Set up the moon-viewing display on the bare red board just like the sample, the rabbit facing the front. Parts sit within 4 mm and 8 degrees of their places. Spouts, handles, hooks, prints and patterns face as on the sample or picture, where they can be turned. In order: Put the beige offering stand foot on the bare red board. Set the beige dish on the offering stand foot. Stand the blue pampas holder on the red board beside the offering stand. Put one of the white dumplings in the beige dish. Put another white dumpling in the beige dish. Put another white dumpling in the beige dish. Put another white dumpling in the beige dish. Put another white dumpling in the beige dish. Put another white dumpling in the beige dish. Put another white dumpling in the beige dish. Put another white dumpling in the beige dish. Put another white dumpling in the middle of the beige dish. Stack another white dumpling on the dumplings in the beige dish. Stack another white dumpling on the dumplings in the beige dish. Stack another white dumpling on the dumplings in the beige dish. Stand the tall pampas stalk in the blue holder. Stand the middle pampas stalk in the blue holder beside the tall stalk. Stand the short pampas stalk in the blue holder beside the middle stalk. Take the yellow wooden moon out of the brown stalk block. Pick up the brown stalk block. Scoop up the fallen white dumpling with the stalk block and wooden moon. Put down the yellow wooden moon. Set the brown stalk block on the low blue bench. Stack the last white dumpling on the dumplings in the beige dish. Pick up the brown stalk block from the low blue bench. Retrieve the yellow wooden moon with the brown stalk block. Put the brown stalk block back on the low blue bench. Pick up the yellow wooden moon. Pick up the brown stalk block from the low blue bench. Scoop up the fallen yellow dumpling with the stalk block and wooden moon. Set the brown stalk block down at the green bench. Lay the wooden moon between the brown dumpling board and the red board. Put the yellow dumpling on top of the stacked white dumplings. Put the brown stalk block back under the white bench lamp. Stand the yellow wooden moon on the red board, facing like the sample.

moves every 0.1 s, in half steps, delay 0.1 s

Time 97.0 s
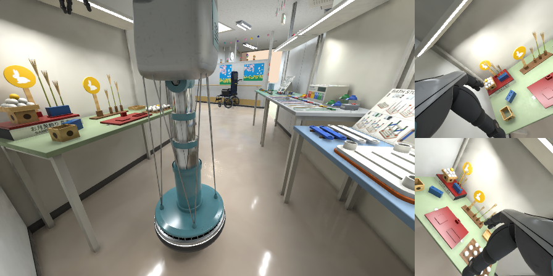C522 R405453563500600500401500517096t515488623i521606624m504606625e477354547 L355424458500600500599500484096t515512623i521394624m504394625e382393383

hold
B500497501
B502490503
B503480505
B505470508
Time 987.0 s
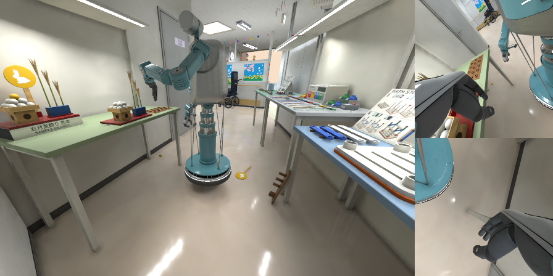C522 R447621650528572563424557469024t515527624i521566625m504566626e500525659 L410532517500600500523500403009t515471624i516435626m506457574e468500455

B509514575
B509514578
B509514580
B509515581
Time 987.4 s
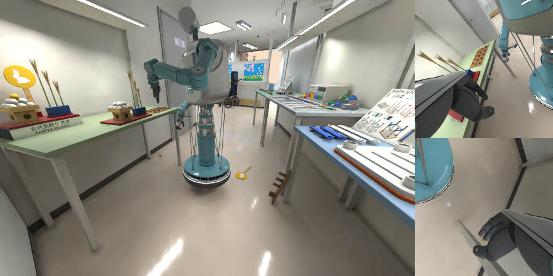C522 R429621629513572568433557452024t515527624i521566625m504566626e478525650 L424532491500600500545500411009t515471624i516435626m506457574e493500444

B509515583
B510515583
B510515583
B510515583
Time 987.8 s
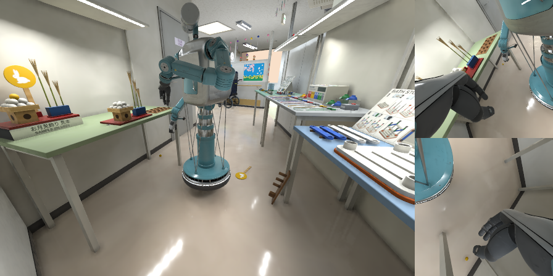C522 R415621602495572569447557437024t515527624i521566625m504566626e457525635 L445532467500600500566500425009t515471624i516435626m506457574e524500439

B509515582
B509515580
B509514577
B509513575
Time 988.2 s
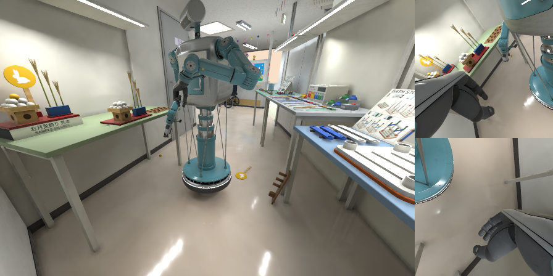C522 R408621572478572566465557426024t515527624i521566625m504566626e441525615 L471532449500600500583500444009t515471624i516435626m506457574e554500442

B508513572
B508512568
B507511563
B507510558
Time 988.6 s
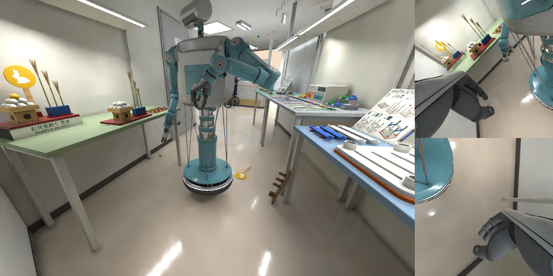C522 R409621546465572560481557420024t515527624i521566625m504566626e431525594 L496532439500600500593500463009t515471624i516435626m506457574e580500451

B507510554
B506509549
B505508542
B504506536
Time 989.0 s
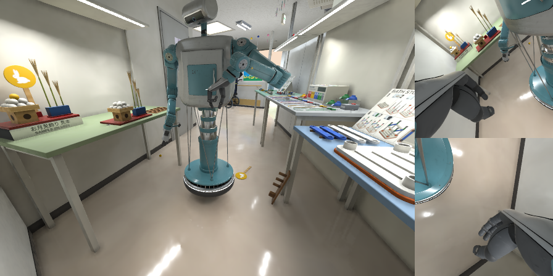C522 R413621527456572553494557418024t515527624i521566625m504566626e427525578 L516532436500600500598500479009t515471624i516435626m506457574e597500461

B504505530
B503504524
B502503517
B501502510
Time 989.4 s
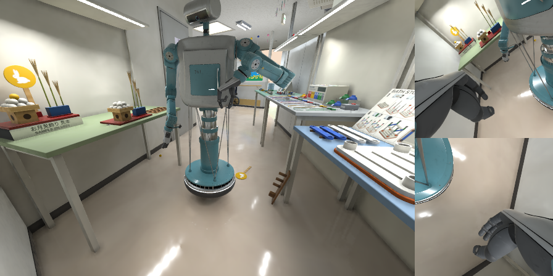C522 R416621518451572549502557418024t515527624i521566625m504566626e426525568 L527532435500600500599500487009t515471624i516435626m506457574e607500469

hold
hold
hold
R500502500 L500502500
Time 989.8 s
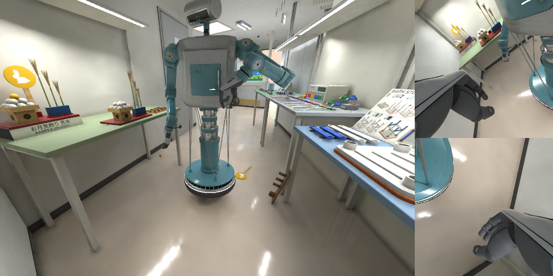C522 R416621517451572549502557418024t515527624i521566625m504566626e426525566 L528532436500600500599500488009t515471624i516435626m506457574e608500470

R500508500e504508501 L500510500e500510500
R500518500e506518501 L500520500e500520498
R500528502e506526501 L500528500e503528496
R502534500e504532499 L500534498e503536495
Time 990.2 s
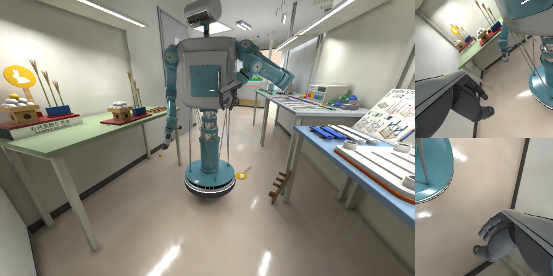C522 R416623517451572549502557418024t515527624i521566625m504566626e427527566 L528535436500600500599500488009t515471624i516435626m506457574e608502470

R502542500e505538497 L500542500e503542495
R500548500502500500500e507542495 L500550500502500500500e503546495
R500552502e507544493 L500554500e503548496
R500550502e505542495 L500550500e503546495
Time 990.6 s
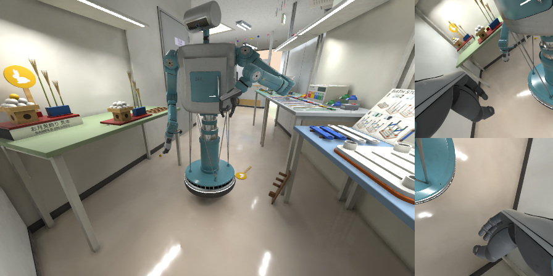C522 R416633517451572549502558418024t515527624i521566625m504566626e428534565 L528545436500600501599500488009t515471624i516435626m506457574e609510469

R500548500e503540495 L500546500e503544495
R500542500e503538496 L500540498e504542493
R500540500e502536498 L500542498e504542493
R502542500e502536498 L500542500e504542493
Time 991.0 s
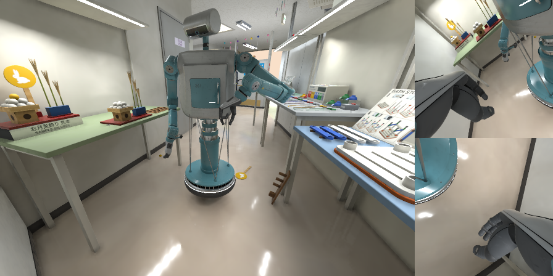C522 R416643517451572549502558418024t515527624i521566625m504566626e429543564 L528555435500600501599500488009t515471624i516435626m506457574e610520468

R500540500e503536496 L500542500e504542493
R500542500e503536496 L500542500e504542493
R500542502e503536496 L500542500e504542493
R500540500e503536496 L500540500e504542491
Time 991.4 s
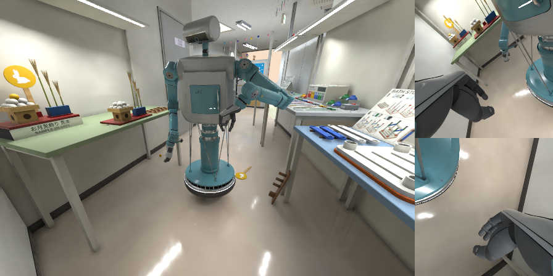C522 R417652517451572549502558418024t515527624i521566625m504566626e429551563 L528564435500600501599500488009t515471624i516435626m506457574e611529466

R500542500e503536496 L500542500e504542491
R500542500e503536496 L500542500e504542491
R500542500e503536495 L500544500e504542491
R500540500e503536495 L500542500e504542491
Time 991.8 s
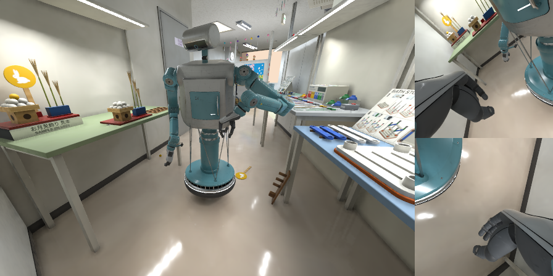C522 R416661517451572549502558418024t515527624i521566625m504566626e430559562 L528573435500600501599500488009t515471624i516435626m506457574e612538465

R500542500e503536495 L500542500e504542491
R500544500e504536493 L500544500e504542491
R500544500e504536493 L500544500e504542491
R500544500e504536493 L502542500e506540491
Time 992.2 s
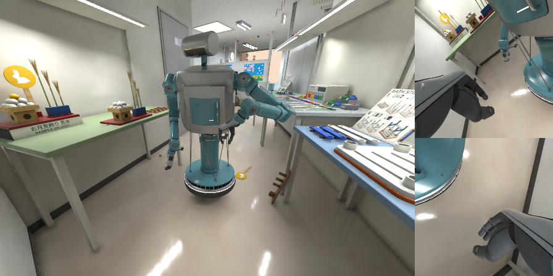C522 R416670517451572549502558419024t515527624i521566625m504566626e431567561 L528582435500600501599500488009t515471624i516435626m506457574e613547463

R500542500e503536495 L502540500e506540491
R500544500e505536493 L500544500e504542491
R500544500e505536493 L498544502e504542491
R500544498e506536491 L500544502e506540491
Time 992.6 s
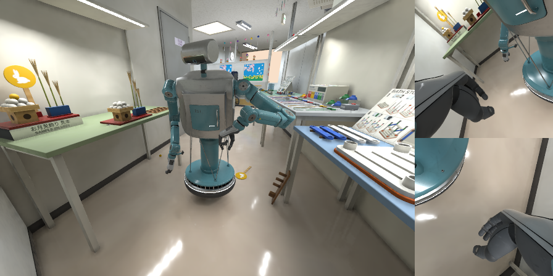C522 R417679517451572549502558419024t515527624i521566625m504566626e432574560 L528591435500600501599500488009t515471624i516435626m506457574e614556461

R500540498e505534493 L500542500e506538489
R500540498e507534493 L500540500e506538489
R500538498e507532493 L500536500e506536489
R498532498e507528497 L500530500e507532487
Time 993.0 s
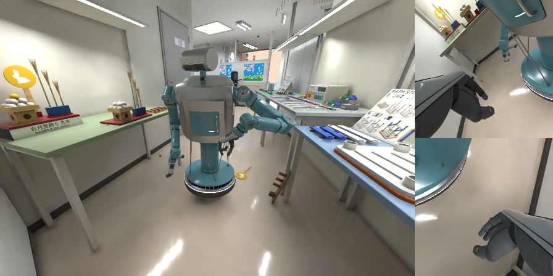C522 R417688517451572549502558419024t515527624i521566625m504566626e433582558 L528600436500600501599500488009t515471624i516435626m506457574e615564459

R498524498498500500500e506522499 L500522500e504524489
R500516498e508512500 L500512500498500500500e504514493
R500506498e510504500
Re504502499
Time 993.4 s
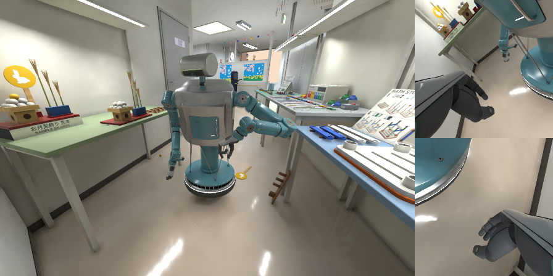C522 R416692516451572549502557418024t515527624i521566625m504566626e434587557 L528604436500600499599500488009t515471624i516435626m506457574e616569457

hold
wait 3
Lt500505501i499493501m500500505
Lt500518502i500484502m499495523
Lt500528501i502471501m498472544
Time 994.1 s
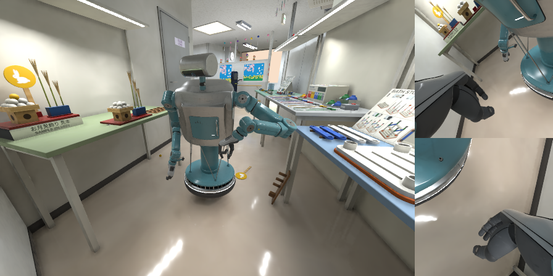C522 R416692516451572549502557418024t515527624i521566625m504566626e435587557 L528604436500600500599500488011t515471625i515434626m506457575e616569457

Lt500535498i503473499m498449544
Li505478497m499444526
Lt500515497i504487497m500462507
Lm500482500
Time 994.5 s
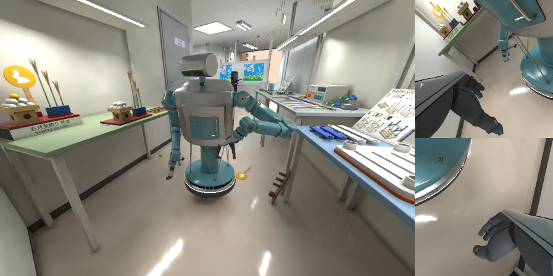C522 R416692516451572549502557418024t515527624i521566625m504566626e435587557 L528604436500600500599500488085t515507625i518401626m504411626e616569457

Lm500494499
hold
hold
L501504496500498500500
L502512490498494498500
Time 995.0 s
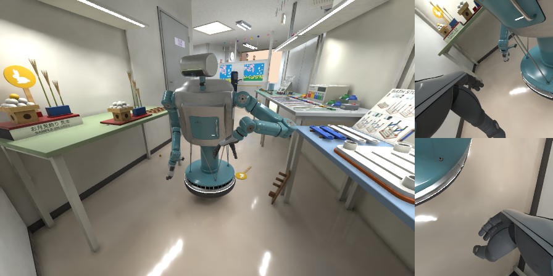C522 R416692516451572549502557418024t515527624i521566625m504566626e435587557 L528604436500600500599500488096t515512623i521394624m504394625e616569457

L504520482499488494500e498500498
L505526475498482491500e499498496
L509532465496476491500e499498496
L512540460494472489500e498500498
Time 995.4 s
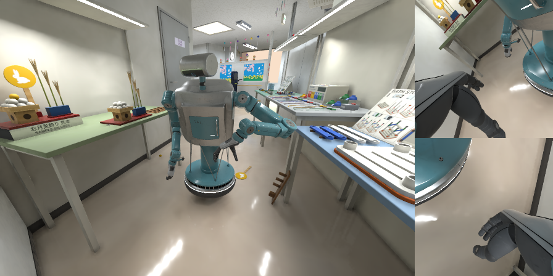C522 R416692517451572549502557418024t515527624i521566625m504566626e435587557 L529608432504600499600496496096t515512623i521394624m504394625e616569456

L516548452492470488500e497500495
L518552449488468487500e497500495
L523558445487464485500e497502495
L528560442483464484500e495502493
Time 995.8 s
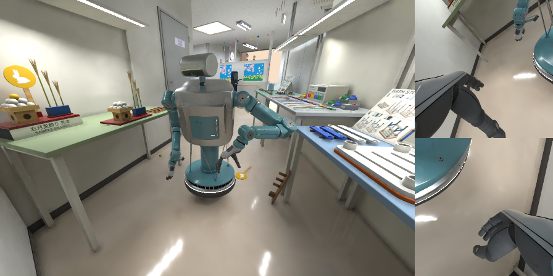C522 R416692516451572549502557418024t515527624i521566625m504566626e435587557 L533617422513599495598488519096t515512623i521394624m504394625e616569456

L532562441480464486500e497500493
L536562442476466487500e497500495
L540560443472468488500e497500495
L542556445469472490500e497500495
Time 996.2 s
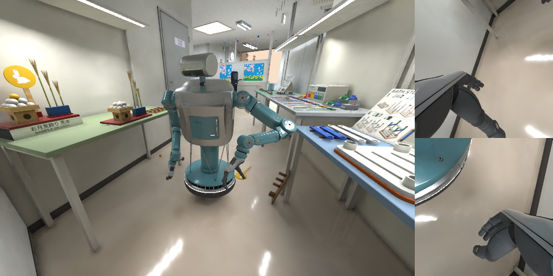C522 R416692516451572549502557418024t515527624i521566625m504566626e435587557 L540630410526596487587483545096t515512623i521394624m504394625e615570454

L541552449467478491500e497500493
L537548456467486493500e497500493
L534546462466492495500e497500493
L531540469466498497500e497500495
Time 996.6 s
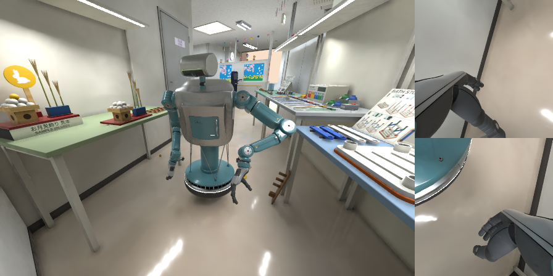C522 R416692516451572549502557418024t515527624i521566625m504566626e435587557 L549642398535589471577490562096t515512623i521394624m504394625e614570453

L525538478468506498500e497498495
L518536489471514500500e497498493
L513536498475520501500e499498494
L510538510480524500500e499498496
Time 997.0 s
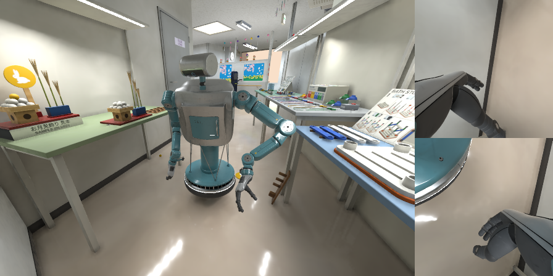C522 R416692517451572549502557418024t515527624i521566625m504566626e435587557 L554649393535580450579503561096t515512623i521394624m504394625e613569452

L508536520485528501500e499498496
L506538530492532500500e499496496
L507540536496534499500e499496496
L510540543500532498500e499496496
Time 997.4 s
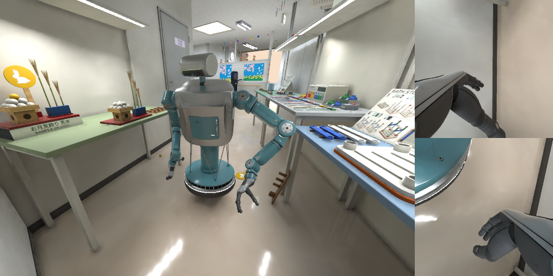C522 R416692517451572549502557418024t515527624i521566625m504566626e435587557 L556657396523573436590509543096t515512623i521394624m504394625e613569451

L513540546503530496500e501498496
L515538546505530495500e501498496
L519534547507528495500e501496496
L520530543509524496500e501496496
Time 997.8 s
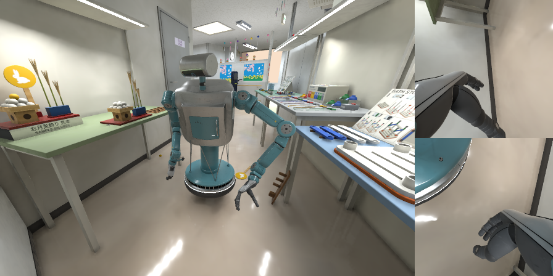C522 R416692516451572549502557418024t515527624i521566625m504566626e435587557 L558666406509574433598506521096t515512623i521394624m504394625e613568450

L518528540509520494500e500496498
L518522532507516493500e500498498
L515516526505512495500
L513512519505510497500
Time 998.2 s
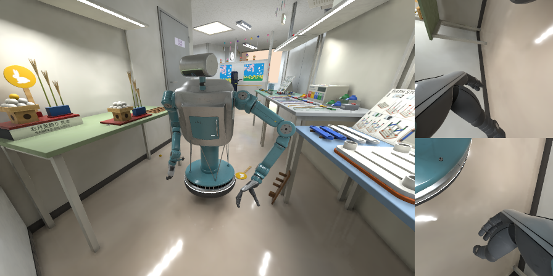C522 R416692517451572549502557418024t515527624i521566625m504566626e435587557 L562672414502578437600502506096t515512623i521394624m504394625e613568449

L506508511
hold
hold
hold
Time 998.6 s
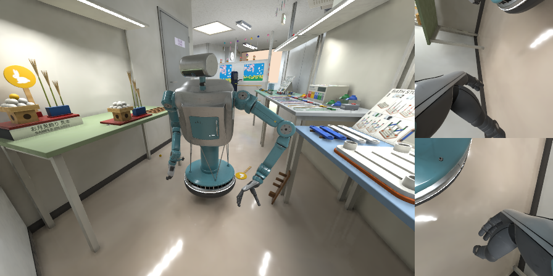C522 R416692516451572549502557418024t515527624i521566625m504566626e435587557 L563674417501579438600500502096t515512623i521394624m504394625e613568449

B500500503
B501499509
B502498518
B502497528
L502500500 B503496537
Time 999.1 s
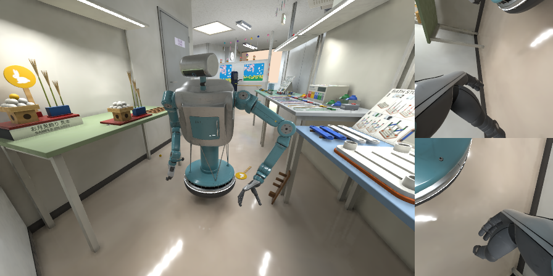C522 R417692514449572547505557418024t515527624i521566625m504566626e434587555 L566674418503579439600500504096t515512623i521394624m504394625e615568452

B504494546
B505493553
B506493560
B506493566
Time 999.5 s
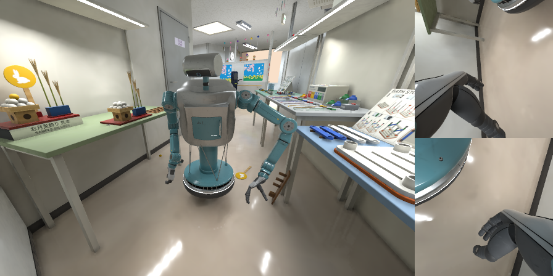C522 R418692501443572540516557420024t515527624i521566625m504566626e430587544 L579674426511579439598500518096t515512623i521394624m504394625e624568466

B506492571
B507491575
B508491578
B508491579
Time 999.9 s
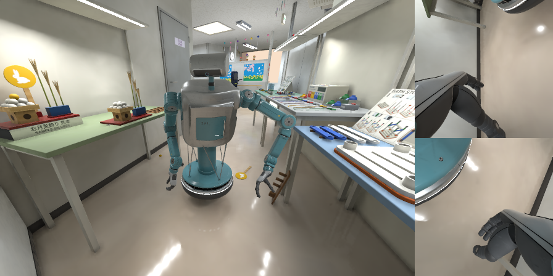C522 R425692481436572527533557425024t515527624i521566625m504566626e427587525 L598674443524579443592500539096t515512623i521394624m504394625e633568491

B507491580
B507491579
B507492577
B507492574
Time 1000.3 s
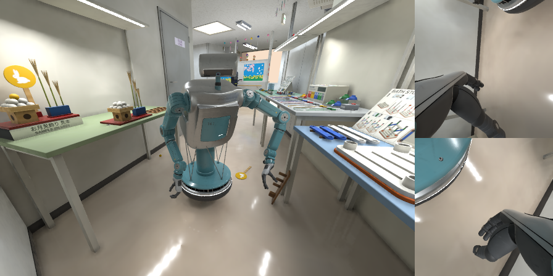C522 R437692460432572511550557435024t515527624i521566625m504566626e428587504 L615674465537579451580500560096t515512623i521394624m504394625e636568521

B507492570
B506492565
B505493558
B504494551
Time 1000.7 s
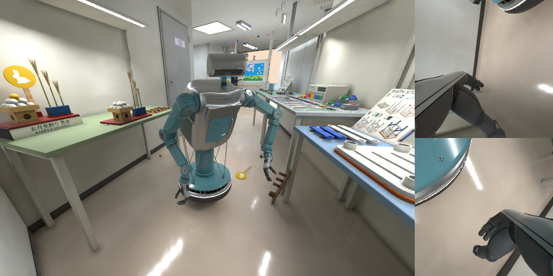C522 R452692445431572496563557447024t515527624i521566625m504566626e434587486 L624674488546579460565500576096t515512623i521394624m504394625e634568547

B504495543
B504496535
B503497526
B501498516
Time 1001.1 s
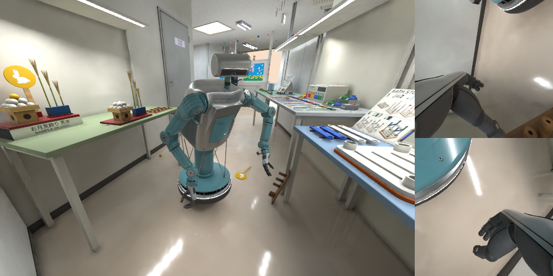C522 R463692437432572486569557456024t515527624i521566625m504566626e440587475 L628674504552579466554500584096t515512623i521394624m504394625e629568563

B501500507
B508502506
B523505512
B537508520
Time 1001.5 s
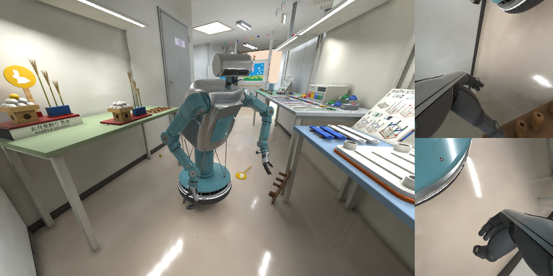C522 R467692435433572484571557459024t515527624i521566625m504566626e442587472 L629673507553579468551500586096t515512623i521394624m504394625e628568567

B545510524
B543509523
B533507518
B517504510
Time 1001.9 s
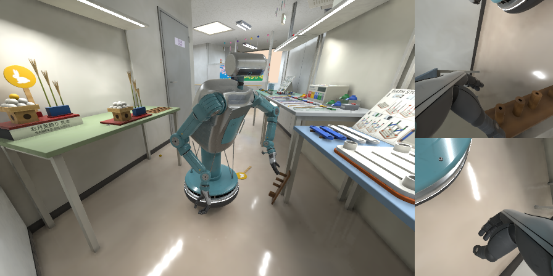C522 R489692425434572480573557464024t515527624i521566625m504566626e462587460 L646674507555579472546500589096t515512623i521394624m504394625e641568567

hold
hold
hold
hold
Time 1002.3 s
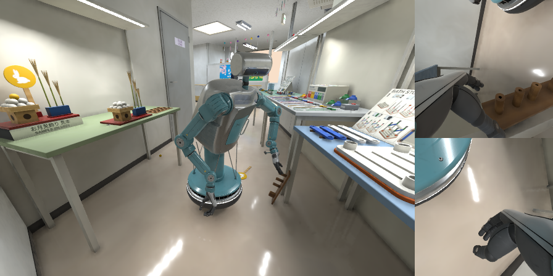C522 R495692422434572478574557465024t515527624i521566625m504566626e467587457 L650673508555579473544500590096t515512623i521394624m504394625e644568567

hold
L507510497t500499500i500504501m500502500
L514520493502500502500m500501500
L518526489t500493502i500507502m500505501
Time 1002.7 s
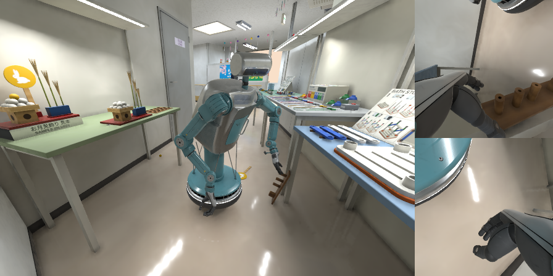C522 R495692423434572478574557465024t515527624i521566625m504566626e466587458 L650674508555579473544500590096t515512623i521395625m504394625e644568567

L523528488502498502500t500497501i500501500m500504500
L525532489502498502500
L523532488501500504500
L520528492502500502500
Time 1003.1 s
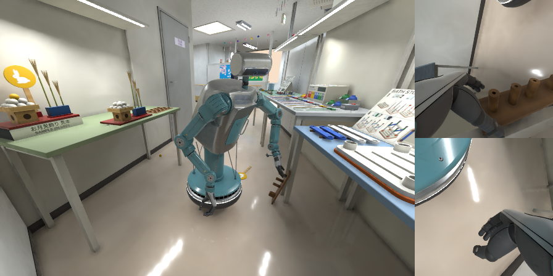C522 R495692422434572478574557465024t515527624i521566625m504566626e467587458 L655680505554580474544500590093t515508624i521400625m504399625e644572561

L516522493
L511518494
L511516494
L509516494
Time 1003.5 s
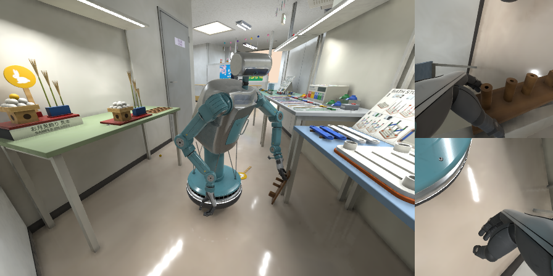C522 R495692422434572478574557465024t515527624i521566625m504566626e467587458 L659685504553581474544500590094t515508624i521399625m504399625e644576556

L509514496
hold
L502502500
hold
